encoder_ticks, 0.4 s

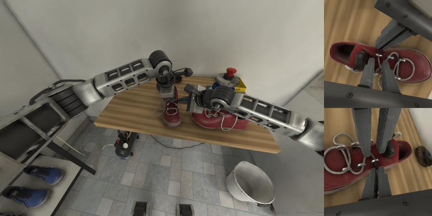R joints 57 45 -70 109 -134 45 -25, 531 -74 76, 60 51 -61, 77 -15 63, 4. L joints 73 15 -71 87 -120 81 -26, 525 -30 102, 33 -26 -91, -94 2 -35, 15. Torso joints 406. Base. Camera 121 3 432, 71 3 -71, 5 -100 0
2700,2556,1255,3285,527,2559,1759,4,2880,2214,1240,3042,686,2974,1748,15,406,0,0,2048

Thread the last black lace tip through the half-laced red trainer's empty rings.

2768,2527,1216,3316,461,2755,1811,0,2817,2341,1373,3136,820,2882,1633,15,405,0,0,2048
